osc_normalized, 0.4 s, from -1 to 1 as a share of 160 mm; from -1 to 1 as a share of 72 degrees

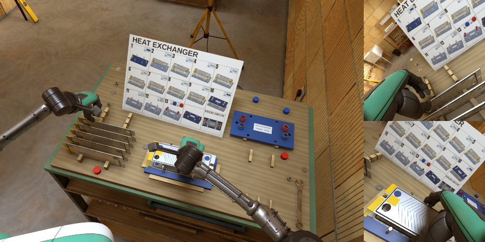R 519 -78 88, -2 11 -99, 100 1 -2, 68, tips 15 5 125, 24 89 125, 6 86 125, -10 41 59, -22 41 53. L 570 259 134, 0 1 -100, -100 -1 0, 10, tips 15 -35 124, 23 -60 126, 6 -60 125, -10 -41 66, -21 -39 60. Base. Camera 85 -162 907, 58 13 -81, 26 -97 4

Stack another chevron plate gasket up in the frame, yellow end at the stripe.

[0.001, -0.002, -0.148, 0.000, 0.000, 0.000, -0.10, -0.009, -0.011, -0.003, 0.000, 0.012, -0.003, 0.000, 0.000, 0.000, 0.000, 0.000, 0.000, 0.000, 0.000, 0.000, 0.001, -0.001, -0.027, 0.000, 0.000, 0.000, 0.80, 0.000, 0.000, 0.000, 0.000, 0.000, 0.000, 0.000, 0.000, 0.000, 0.000, 0.000, 0.000, 0.000, 0.000, 0.000, 0.000, 0.000, 0.000]
